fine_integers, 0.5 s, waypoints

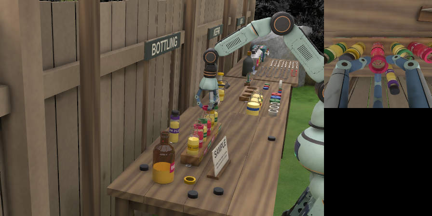R 534 57 194, 0 0 -100, 50 87 0, 41, tips 0 -27 146, 25 14 146, -25 14 146. Base. Camera 153 1870 743, 31 -90 -30, -94 -34 4
53399,5731,19359,-8114,-30323,51,4064,0,-2690,14583,2533,1437,14613,-2518,1429,14573,0,0,0

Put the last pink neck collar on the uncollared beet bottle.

53248,5446,18106,-8112,-30321,49,2576,0,-1807,14252,1193,628,14054,-1218,927,14173,-5,23,0
